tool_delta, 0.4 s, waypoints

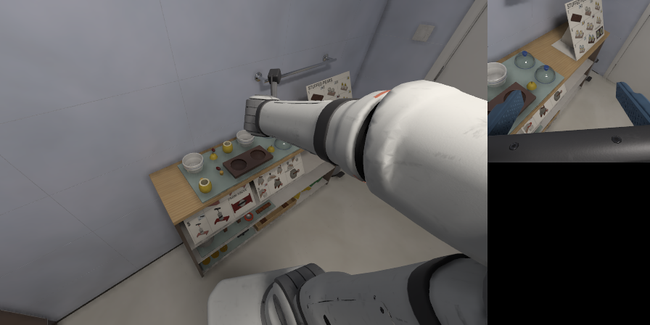R 128 296 503, 41 46 79, 91 -29 -30, 110. Camera 1502, 0 70 72, 100 0 0

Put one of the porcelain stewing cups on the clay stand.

R495480505505500496500
